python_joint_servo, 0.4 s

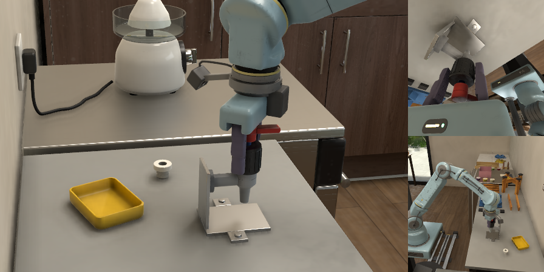R joints -27 33 -45 94 5 75 168, 573 -24 100, 0 1 -100, -56 -83 -1, 48. Torso joints 417. Camera 820 789 495, -20 -89 -41, -98 20 3
arm.servo_j([-0.479, 0.575, -0.792, 1.644, 0.087, 1.314, 2.934])
arm.gripper.move(0.048)
torso.move(0.417)

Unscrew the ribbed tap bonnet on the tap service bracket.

arm.servo_j([-0.498, 0.587, -0.820, 1.640, 0.103, 1.326, 2.919])
arm.gripper.move(0.046)
